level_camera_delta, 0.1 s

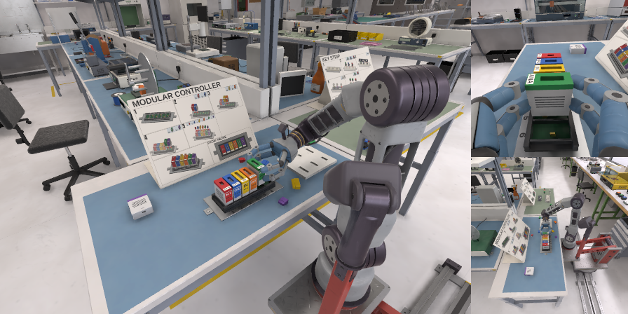R 54 444 604, -79 26 -55, -57 1 82, 51, tips 18 -34 146, 18 34 146, -18 34 146, -18 -33 146. Base. Camera 520, -2 55 83, 100 4 0

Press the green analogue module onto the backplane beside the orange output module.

R498507499500500500485t500527491i500461485m500460485r500539485 B500500500
